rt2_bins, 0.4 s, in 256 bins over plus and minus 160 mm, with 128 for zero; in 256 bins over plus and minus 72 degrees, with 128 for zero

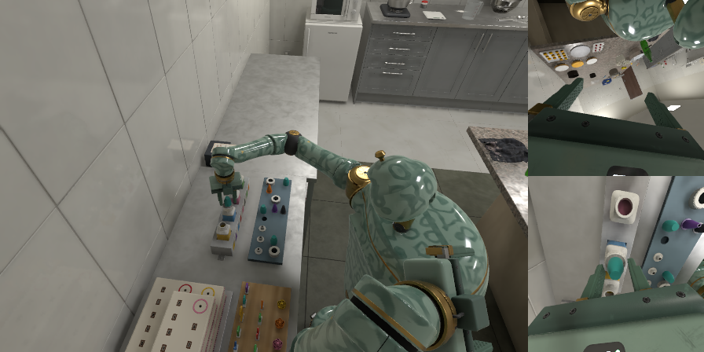R 535 -369 970, 1 0 -100, -99 -14 -1, 41. L 182 264 1436, -84 -25 -48, -5 -84 54, 110. Base. Camera 483 421 1846, -8 -72 -69, -99 11 0

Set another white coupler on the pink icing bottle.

0 128 128 147 128 128 128 160 128 128 128 128 128 128 0 128 128 128
